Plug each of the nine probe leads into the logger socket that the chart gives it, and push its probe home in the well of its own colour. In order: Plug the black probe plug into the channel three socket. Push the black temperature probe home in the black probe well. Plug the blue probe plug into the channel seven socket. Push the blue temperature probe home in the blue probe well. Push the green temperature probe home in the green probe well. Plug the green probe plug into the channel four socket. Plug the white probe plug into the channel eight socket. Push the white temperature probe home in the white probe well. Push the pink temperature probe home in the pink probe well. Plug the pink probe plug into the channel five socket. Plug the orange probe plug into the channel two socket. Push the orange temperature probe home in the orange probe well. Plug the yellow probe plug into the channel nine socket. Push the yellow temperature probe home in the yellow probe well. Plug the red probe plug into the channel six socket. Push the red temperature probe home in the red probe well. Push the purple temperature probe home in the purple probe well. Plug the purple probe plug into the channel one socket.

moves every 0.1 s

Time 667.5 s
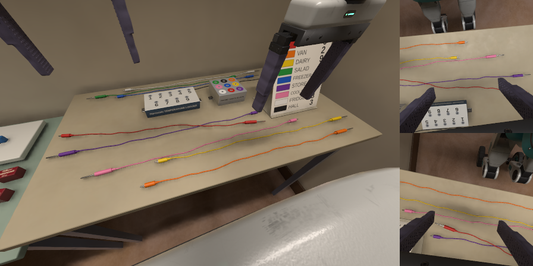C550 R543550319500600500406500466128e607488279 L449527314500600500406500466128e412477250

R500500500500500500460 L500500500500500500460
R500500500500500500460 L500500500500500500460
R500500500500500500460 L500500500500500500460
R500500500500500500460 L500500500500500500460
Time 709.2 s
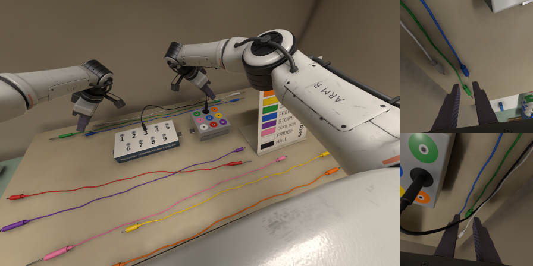C550 R509598396550580534444500583026e528529322 L376603346435575490515500401026e412532280

Re500501500 L501522499499500507500e511525504
L501516496500500504500
L501510494
L500507496
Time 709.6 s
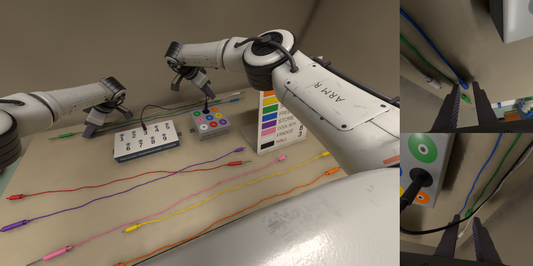C550 R509598396550580534444500583026e528529322 L376610344430570489515500401026e414538281

L500507499
L500505500
hold
hold
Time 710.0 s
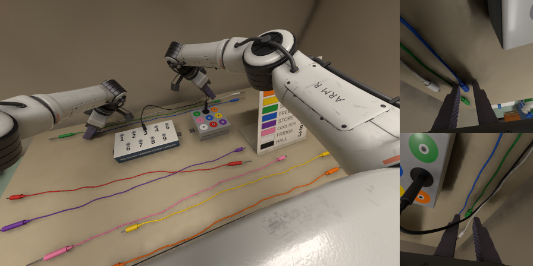C550 R509598396550580534444500583026e528529322 L376611344430570489515500401026e414539281

hold
L500503500500500499474
hold
hold
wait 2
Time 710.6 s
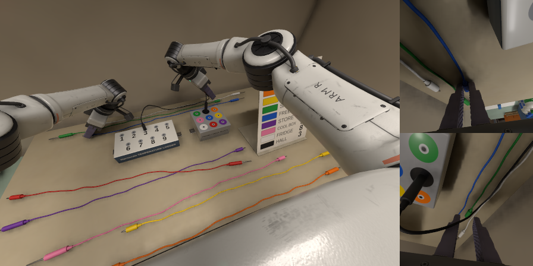C550 R509598396550580534444500583026e528529322 L376611344430571489515500401011e414539281

hold
hold
hold
L493491498
L485481495
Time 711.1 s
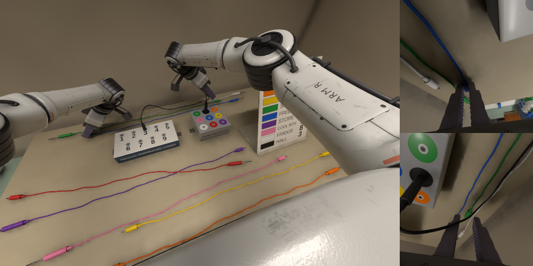C550 R509598396550580534444500583026e528529322 L374609343430571490515500401011e413537280

L470481489
L458489484
L449495482
L449498482
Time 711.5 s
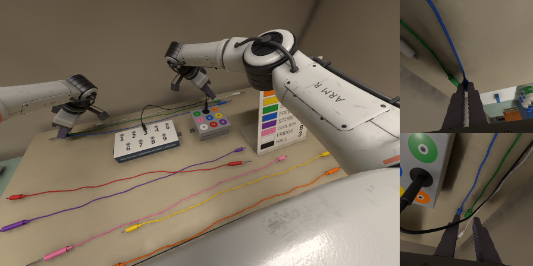C550 R509598396550580534444500583026e528529322 L359605337430571489515500401007e400531274

L458499484
L470500488e482502487
Re498497499 L484500494e489505492
L494500498
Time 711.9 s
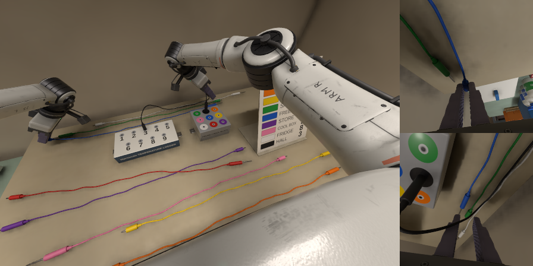C550 R509598396550580534444500583026e528528322 L345604332430571489515500401011e392532268

hold
hold
R500510498501502499500
R499519495501504499500
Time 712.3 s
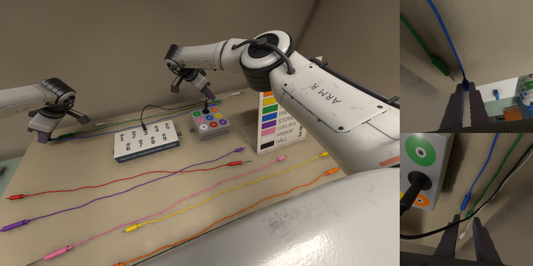C550 R509600396550580534445500583026e527529322 L344604332430571489515500401011e391532268

R499524495501504499500
R499523496
R499521498
R500517500
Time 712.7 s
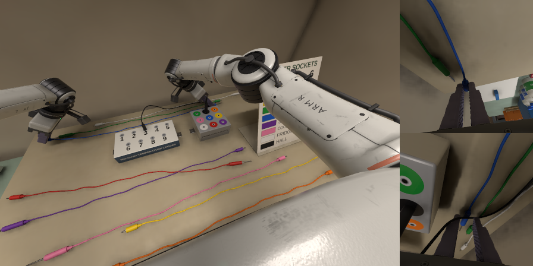C550 R509610394552579532448500585026e524536321 L345604332430571489515500401011e391532268

R500510500e498511500
R500504500500500500500e500507500 Le501501500
hold
R500503500500500500497
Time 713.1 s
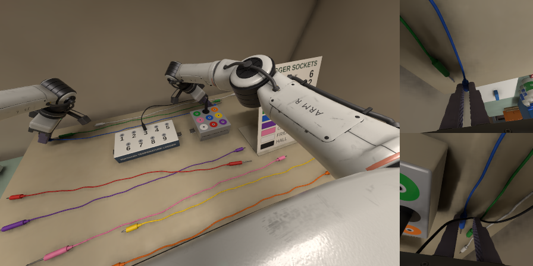C550 R509611394553579532448500586026e524538321 L345604332430571489515500401011e392532268

R501502500500500500490 L500499501
R501502500500500500490
R500502500500500500490
R500502500500500500509
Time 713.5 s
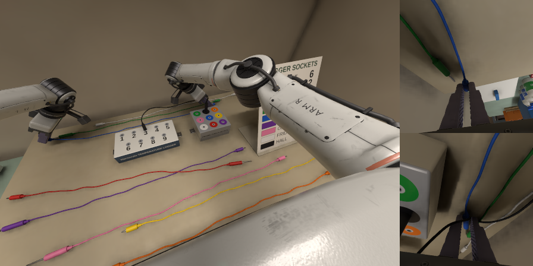C550 R509612394553579532448499586017e524538321 L345604332430571489515500401011e392532268

hold
hold
hold
hold
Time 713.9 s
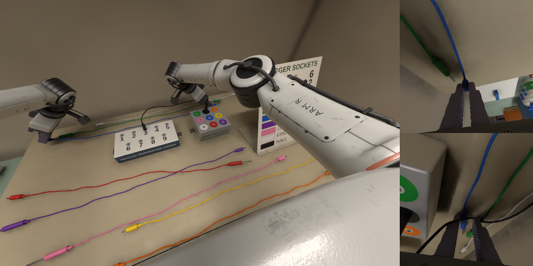C550 R508612394553579532448499586026e524538321 L345604332430571489515500401011e392532268

hold
R501502499499500500490
R501502499499500500490
R501502499500500500490
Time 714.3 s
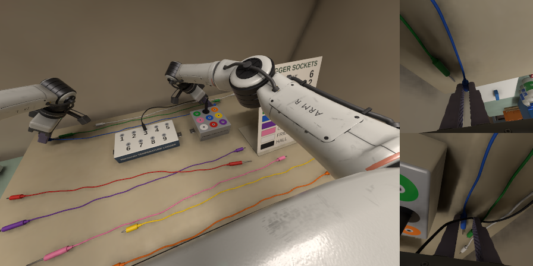C550 R509612394553579532449500586019e524539321 L345604332430571489515500401011e392532268

hold
R500502501500500500492
R500502501500500500492
R500502500500500500494
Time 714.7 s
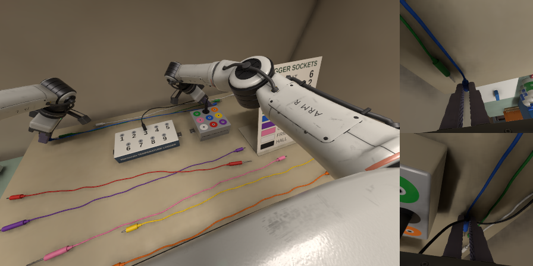C550 R508612394553579532449500586011e523539320 L345605332430571490515500401011e392532268

R501502501500499500489
hold
hold
hold
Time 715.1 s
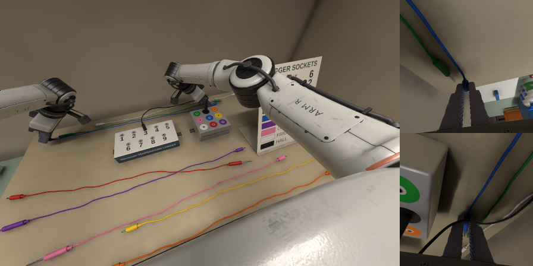C550 R508612394553578532448500585012e523539321 L345604332430571489515500401011e392532268

hold
hold
hold
hold
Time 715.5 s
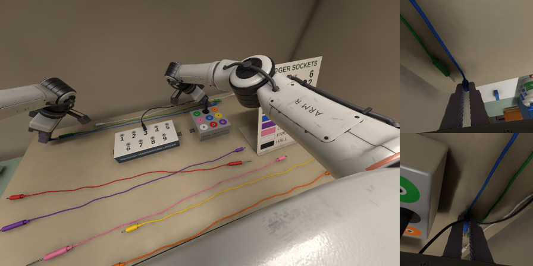C550 R508612394553578532448500585012e523539321 L345604332430571489515500401011e392532268

hold
hold
hold
hold
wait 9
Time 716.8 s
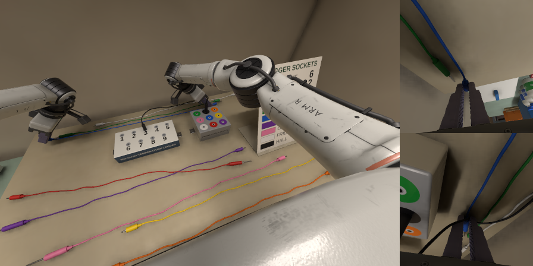C550 R508612394553578532448500585012e523539321 L345604332430571489515500401011e392532268

R501486498499502501500 L501486499500499500500
R500469495498503502500 L504470496500498498500
R499450491498505504500 L511455491501495496500
R497439485498507505500 L518448487502492494500
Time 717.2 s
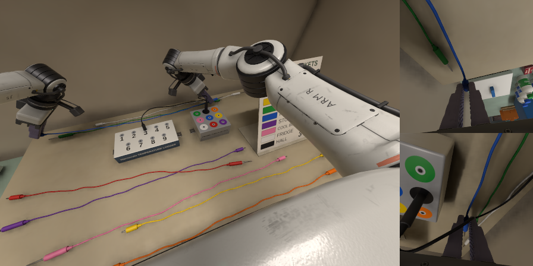C550 R508603392552580529451500587012e527530321 L346596331432572488517500402011e390525266

R496434481497508506500 L529449481502489491500
R496436477497509506500 L540457476502487488500
R496439471496512507500 L550469473504484486500
R494442464496514509500 L558479473505482485500e495480485
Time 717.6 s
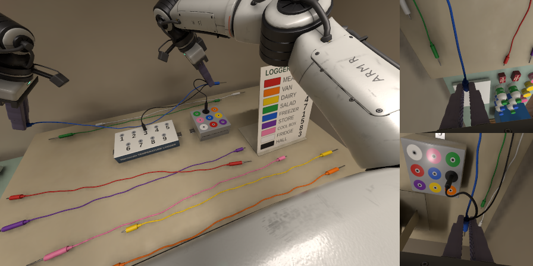C550 R506575383547586520462499593012e532514320 L360575322446582482534501406011e387513259

R491449455496516512500e520463491 L564490475506481484500e496482487
R489457448496519515500e527458488 L569497479508480484500e493493488
R486470442497523518500e537464489 L570500484510479484500
R483483439498526520500e547476492 L570501490511478484500
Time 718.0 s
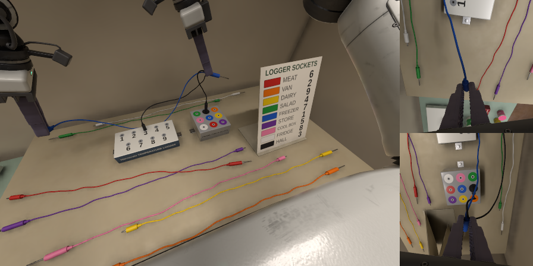C550 R501553360529596504492498600012e544497316 L391571312474595482562502422011e383509254

R480494444500527521500e549487494 L571501498513477484500
R477498452502528522500e546491493 L571501504515476485500
R476498463504527522500e542495492 L566501509518475486500
R476497474506527522500e537499493 L559500514519475487500
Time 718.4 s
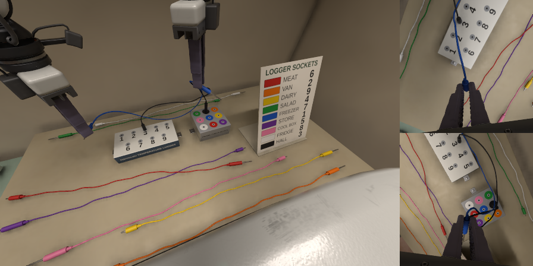C550 R494552341504600502529497596012e563493312 L417571312495600496583502444011e381509250

R477493485508526522500 L550499518520475489500
R479489493511525521500 L542499520521475491500
R483488502514525520500 L532500520523476493500
R489487509516525519500 L522500519523476495500
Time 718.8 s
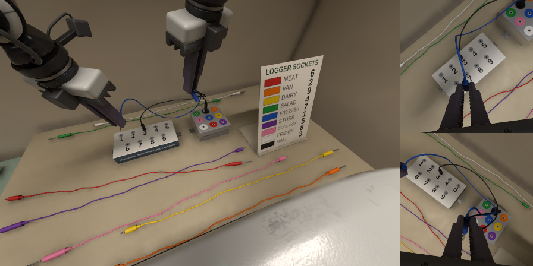C550 R487554339479595523570498572012e575492308 L438571322504595531599502483011e381507249

R497487517518525517500 L512500516523476498500
R507489523520525515500 L505502513522476500500
R518494527521526511500 L498509508521476502500
R527503528521526508500e502492492 L492518504519478503500
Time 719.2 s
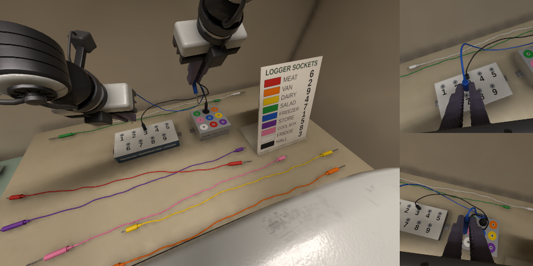C550 R491552350476579556592500539012e581489305 L441573329487580559598501520011e385505253

R533517526519524505500e496497499 L492531502514485502500
R533530520516521504500e490504508 L495541500508491501500e510519521
R522541511510513502500e488518520 L497539500e508519517
R511546504505506501500e488528525 L499531500
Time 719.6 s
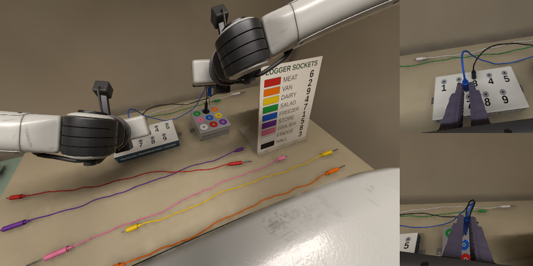C550 R503561357490563577599500513012e579491308 L439587329476571566594500534011e390511262

R504543501 L500517500
R501533500e492523516
R500518500e496514509
Re499506503 L500500500
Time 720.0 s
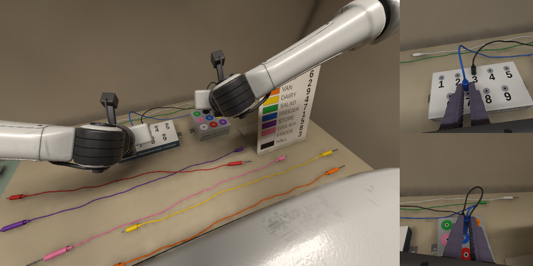C550 R505578358492561579600500509012e575501315 L439593329476571566594500535011e390514263

hold
hold
R500500500
hold
L500501501502500500500
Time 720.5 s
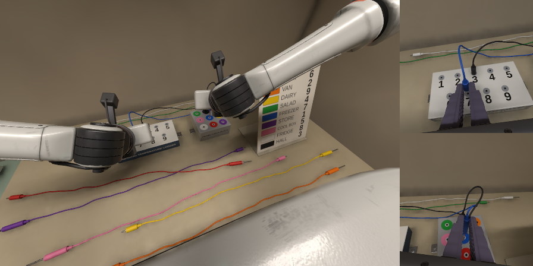C550 R504578358492561578600500510012e575501315 L439593329476570567594500535011e390514263

L499502501504499500500
L499504501505499500500
L500504501504500500500
L500502501503500500500
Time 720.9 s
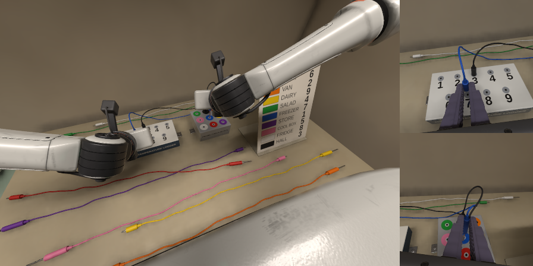C550 R504578358492562578600500510012e575501315 L439594330475566571594497535011e390517264

hold
L500500500500500500500
hold
R500500500501500500500
R501499501504500500500
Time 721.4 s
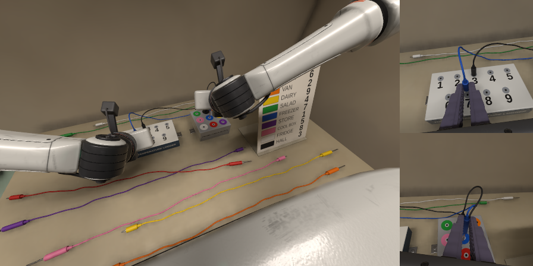C550 R504578358492561579600500510012e575501315 L439594330475566571594497535011e390517264

R501498501507500501500
R501496501508501502500
R501496501508501503500
R500497501505500502500
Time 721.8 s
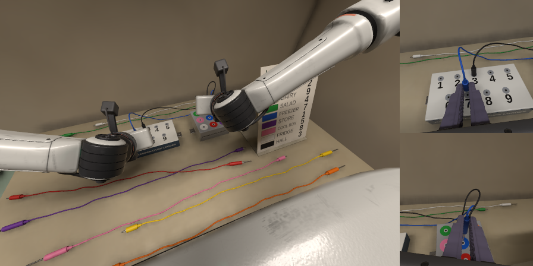C550 R505577359491551586600503509012e574503317 L439594330475566571594497535011e390517264

hold
hold
R500504500501500499500 L500504499
R501507500 L501507499
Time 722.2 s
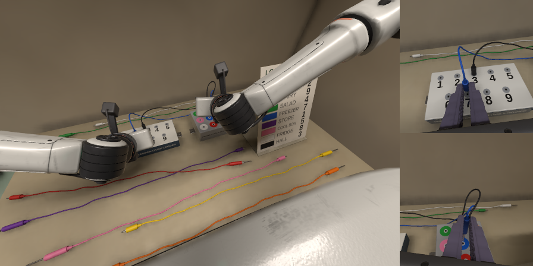C550 R505578359491550586600502509012e573504317 L439595329475566571594497535011e390518264

R501509500501500500500 L501508500
R500509499 L500508500
R499511499e494505504 L500509500
R500511500e494504503 L500510499
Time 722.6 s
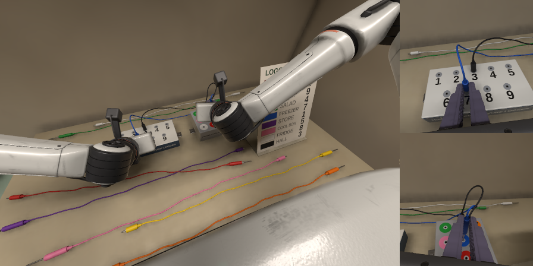C550 R505581359491549586600502509012e571506319 L439599329475566571594497535011e391520266

R500508501 L500507500
hold
R500500500
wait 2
R500504501
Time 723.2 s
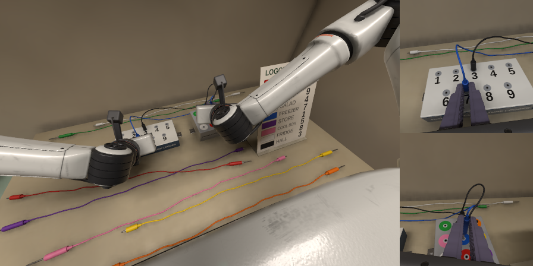C550 R505583359491549587600502509012e570507320 L439600330475565571594497535011e391521266

R500508501
R500509500
R500509500
hold
